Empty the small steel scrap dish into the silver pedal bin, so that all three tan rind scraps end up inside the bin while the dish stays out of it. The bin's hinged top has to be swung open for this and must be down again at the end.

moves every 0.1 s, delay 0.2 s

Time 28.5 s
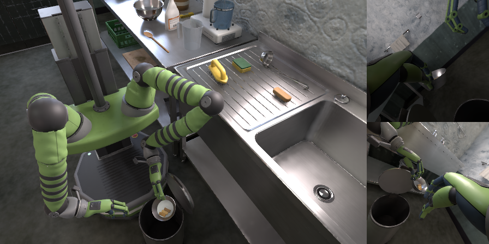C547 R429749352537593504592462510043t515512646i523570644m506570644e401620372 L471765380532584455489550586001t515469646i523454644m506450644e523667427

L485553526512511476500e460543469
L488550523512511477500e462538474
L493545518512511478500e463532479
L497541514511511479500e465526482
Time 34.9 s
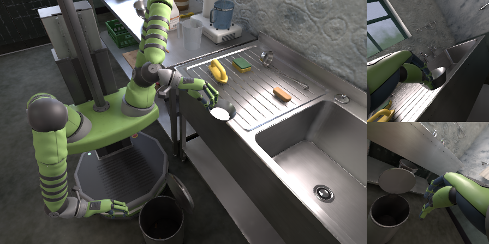C547 R429749352537593504592462510043t515512646i523570644m506570644e401620372 L527656424555584498416555501001t515468647i523454644m506450644e478579512

R536492528e516489525 L550506553501470499500
R546491535e521487533 L550510553500471499500
R554490540e523487537 L550518551500471499500
R556490542e522487538 L546525546500473499500
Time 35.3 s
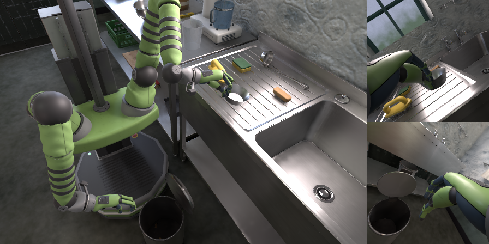C547 R441747361537593504592462510043t515512646i523570644m506570644e406616380 L546658445551584519422555470001t515468647i523454644m506450644e481580510

R557491543e521490539 L538531535501478500500
R556493543e521493540 L528533524501485500500
R556495543e521497539 L517531514500492499500
R556497543e521500538 L509526508500497499500
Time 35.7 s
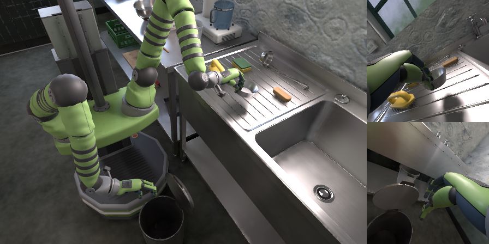C547 R462744376537593504592463510043t515512646i523570644m506570644e414612394 L560669460543584534434555449001t515468647i523454644m506450644e489582501

R554501541e522504535 L503520504
R550505538e521508531 L501517502
R539509530e519512524 L500513501
R527510521e515512517 L499511500t501487499i498509495m500504498
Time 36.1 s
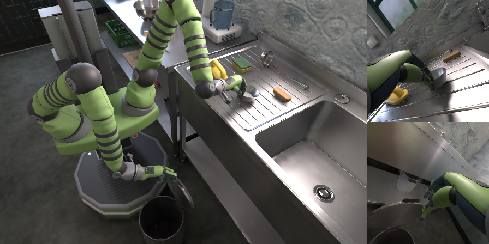C547 R482745391537593504592463510043t515512646i523570644m506570644e422613407 L563678462543583535436555447001t515468647i523454644m506450644e493583496

R514506511 L498506500
R506502505
hold
hold
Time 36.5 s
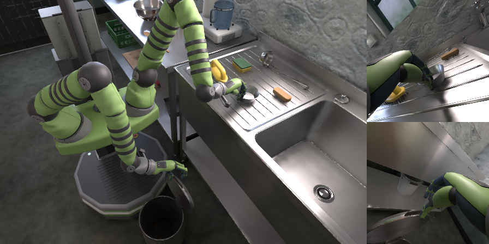C547 R490747397537593504592463510043t515512646i523570644m506570644e426617412 L563681462543583535436556447001t515468647i523453644m506450644e495584494

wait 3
R498499500
hold
R498499500
hold
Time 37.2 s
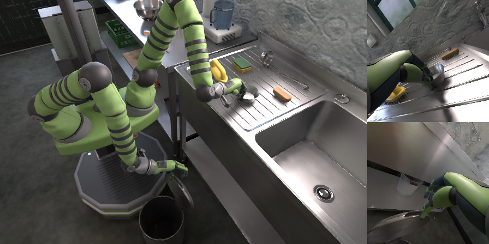C547 R490747397537593504592462510043t515512646i523570644m506570644e426617412 L563681462543583535436556447001t515468647i523453644m506450644e495584494

hold
L499499500500500500500
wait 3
L499499500500500500500
hold
hold
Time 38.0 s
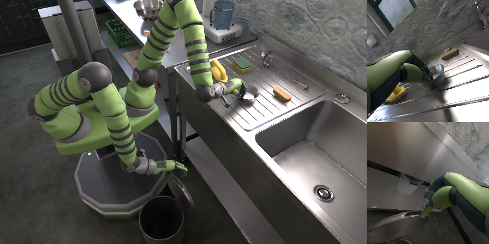C547 R489747397537593504592462510043t515512646i523570644m506570644e426617412 L564681462544583535436556447001t515468647i523453644m506450644e495584494

hold
R499508500 Lt501491500i499507497m500503499
R499518501 Lt500497500i500502499m500501500
R500526501 Lt500501500i500499500m500499500
R500527501500500500500 Lt500502500i499499500m500499500
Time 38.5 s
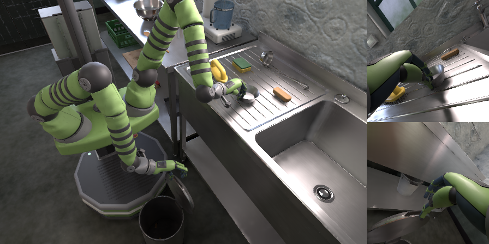C547 R489749397537593504592462510043t515512646i523570644m506570644e428619411 L564681462544583536436556447002t515468647i523453644m506450644e495584493

R500525501e514524499 Lt500502500i499498499m500498499
R499523500 Lt500502500i500498499m500497499
R493515497500500497500 Lt500507500i500492500m500493500
R484509490501500493500 L498497501t500513500i500486500m500489500
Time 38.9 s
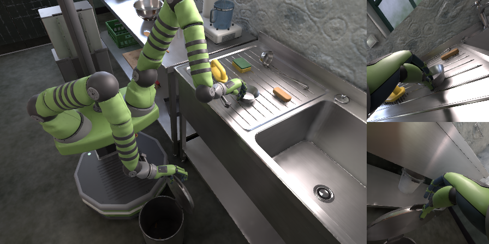C547 R490759397537593504592463510043t515512646i523570644m506570644e433628410 L564681462544583535436556447006t514471647i523450644m506448644e495584494

R473506483501500489500 L495490498t500517499i500483500m500485500
R464509477501501488500e498527464 L491482496499500501500t500518499i500482500m500483500
R458514473502502486500e496536456 L486472492498500502500t501518498i500483500m500483500
R456518470505504486500m500499500e493545450 L482464489498500503500t501518497i500483500m500483500
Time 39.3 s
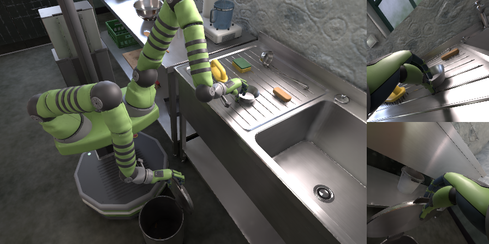C547 R484763393545589505588454510044t515512646i523570644m506571644e433635401 L563679461543583535436556447037t514485646i523434643m506434644e493584495

R455520468509510486500e485550443 L478461486497500504500t500518497i500483500m500483500
R456520467514515486500e478550441 L475462485497500505500t500516500i500483500m500483500
R458521469517519487500e471549442 L472465485496499505500t501512501i500483500m500483500
R461522471518521488500e468550448 L471468484496500505500t500519496i500483500m500483500
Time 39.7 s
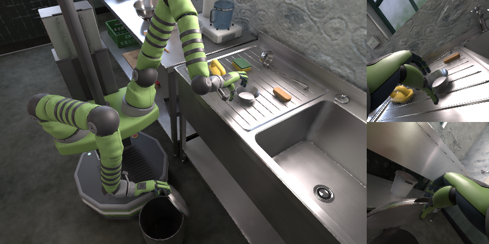C547 R469769382561579507580439499043t515512646i523570644m506570644e428651381 L556667457540586533434551446082t515508644i523411644m506411644e487581502

R465524473517522491500e467546456 L473474486497500504500t500514496i500487500m500487500
R468525475516523493500e468541463 L477481489498500503500
R471529478516524496500e468539468 L486489493t500503499
R472534480516525497500e468541473 L493495498499500501500
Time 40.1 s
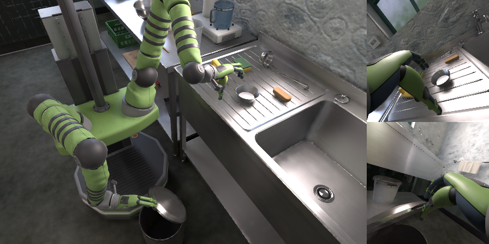C547 R456777371573569505566433465043t515512646i523570644m506570644e416668364 L546657451535589529431545443118t515526641i523391644m506391644e483580506

R474538482516525498500 L498499500
R477540484516524497500
R479543487517524497500
R481545489517524496500t501499500
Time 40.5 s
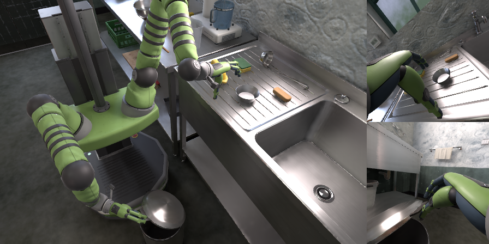C547 R446789363576565496547442434043t515512646i523570644m506570644e404684355 L544655450534590528430543443118t515528641i523390644m506390644e483580506

R483545491516524496500
R485544493515523496500e473544498
R488539496513520496500
R491534498511517497500
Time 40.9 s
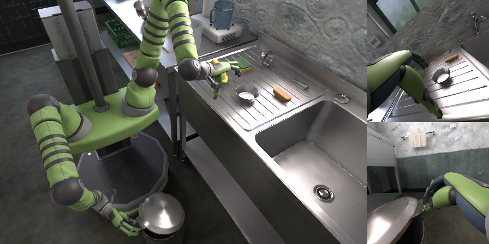C547 R439806358576563486520456412044t515511646i523570644m506570644e392701351 L544655450534590528430543443118t515528641i523390644m506390644e483580506

R494528499509513497500
R496522500507511498500 L499499501
R497516501506508498500
R498512501504506499500
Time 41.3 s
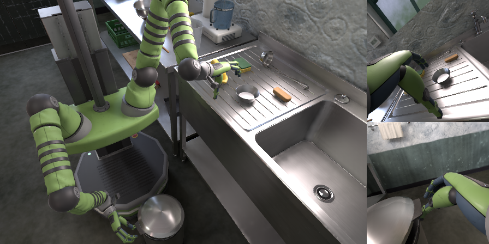C547 R436819357576562479500469405044t515511646i523570644m506570644e386712353 L544655450534590528430543443118t515528641i523390644m506390644e483580506

R499508501502504499500
R500506501
R500504501
R500504501500501500500
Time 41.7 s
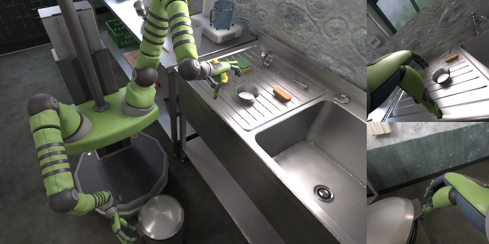C547 R435823357575562477492473404043t515512646i523570644m506570644e384715354 L544655450534590528430544443118t515528641i523390644m506390644e483580506

R499504501t501500500
R500504501
R500504500500501500500
R500504500t501499500
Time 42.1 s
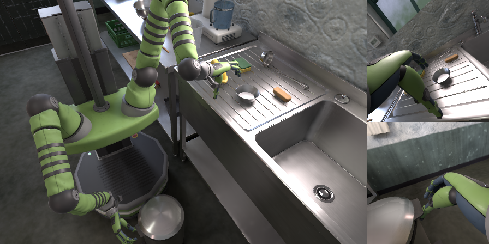C547 R435825357575562476491473404043t515512646i523570644m506570644e383717354 L544655450534590528430544443118t515528641i523390644m506390644e483580506

R500504500
R500504501t501498500
hold
hold
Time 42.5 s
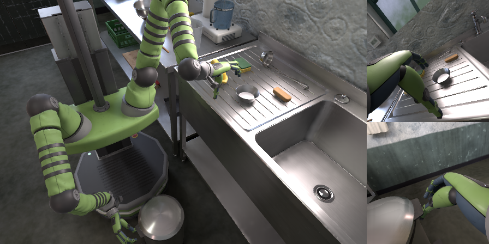C547 R435827357575562475490473404043t515512646i523570644m506570644e383719355 L544655450534590528430544443118t515528641i523390644m506390644e483580506

hold
R492493498t500495499i500503500m500503500
R484485496t500488498i500509500m500509500
R473474494t500483497i500513500m500514500
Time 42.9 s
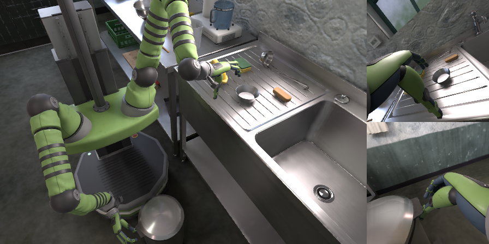C547 R435827357575562476490473404045t515511646i523571644m506570644e383719355 L544655450534590528430544443118t515528641i523390644m506390644e483580506

R468465494t500484497i500516500m500516500
R463456496t500485499i500517500m500517500
R462450497t500486500i500517500m500517500e486461481
R465450500t500485499i500517500m500517500e487461483
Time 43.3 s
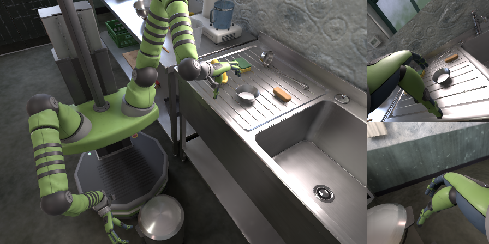C547 R424815355574562475490473404082t515492644i523589644m506590644e378709348 L544655450534590528430544443118t515528641i523390644m506390644e483580506

R469453501t500483496i500515500m500515500e489463486
R476462502t500488496
R483471502
R490484501
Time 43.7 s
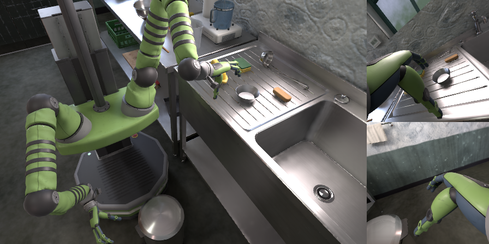C547 R412798355574562475490474404118t515474642i523609644m506609644e373695343 L544655450534590528430544443118t515528641i523390644m506390644e483580506

hold
hold
hold
hold
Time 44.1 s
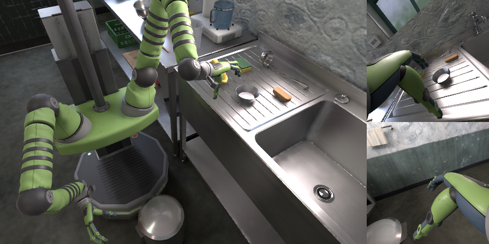C547 R410794355575562475490473404118t515472641i523610644m506610644e372692342 L544655450534590528430544443118t515528641i523390644m506390644e483580506

hold
R501500501
hold
hold
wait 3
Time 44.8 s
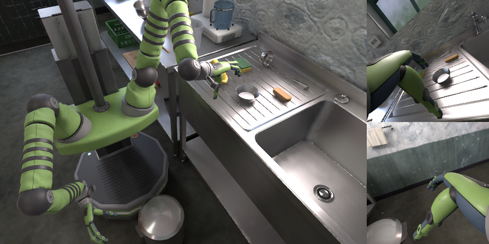C547 R410794355575562475490473404118t515472641i523610644m506610644e372692342 L544655450534590528430544443118t515528641i523390644m506390644e483580506

hold
hold
hold
hold
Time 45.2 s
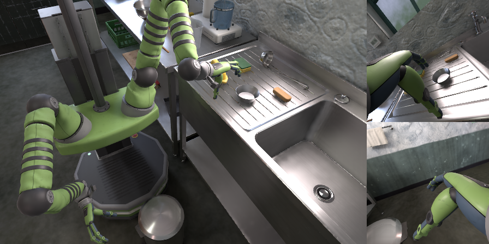C547 R410794355575562475490473404118t515472641i523610644m506610644e372692342 L544655450534590528430544443118t515528641i523390644m506390644e483580506

hold
hold
hold
hold
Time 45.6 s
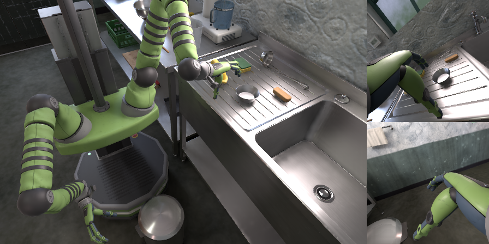C547 R410794355575562475490473404118t515472641i523610644m506610644e372692342 L544655450534590528430544443118t515528641i523390644m506390644e483580506

done
